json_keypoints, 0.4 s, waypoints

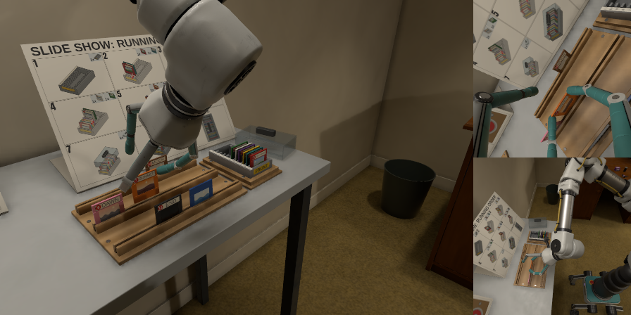R 602 8 87, 69 -3 -72, -72 3 -69, 57, tips 0 -34 199, 31 18 200, -30 18 200. Base. Camera 153 262 350, 60 -67 -45, -75 -67 0
{"arm": {"points": [519.3, 12.3, 173.2, 630.1, 7.1, 113.4, 574.9, 9.8, 60.2], "thumb": [0.0, -33.9, 199.3], "index": [30.6, 17.8, 199.9], "middle": [-30.2, 17.7, 199.7]}, "base": [0.0, 0.0, 0.000]}

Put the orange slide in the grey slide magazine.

{"arm": {"points": [519.1, -47.2, 222.0, 628.6, -52.4, 161.0, 575.8, -49.8, 110.1], "thumb": [0.0, -34.1, 199.4], "index": [27.6, 16.9, 198.9], "middle": [-28.5, 17.0, 199.0]}}
